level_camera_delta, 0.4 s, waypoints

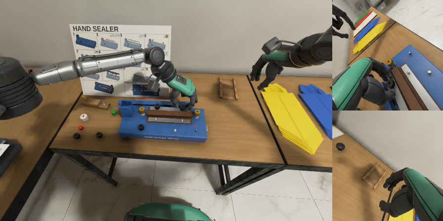R 311 322 373, 0 100 0, 5 0 100, 31, tips 15 24 124, 23 69 125, 6 70 125, -10 40 66, -21 39 60. L 58 421 351, -1 100 0, -99 0 13, 26, tips 15 -26 124, 23 -67 126, 6 -67 125, -10 -40 66, -21 -39 59. Base. Head 4 43. Camera 495, -1 79 62, 100 1 0

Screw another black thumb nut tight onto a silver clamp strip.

R499499500502500500501t500499500i500501500m500500500r500500499l500500500 L502499498501424500500t500500501i500500500m500500500r500500499l500500500 B500500500 E500499
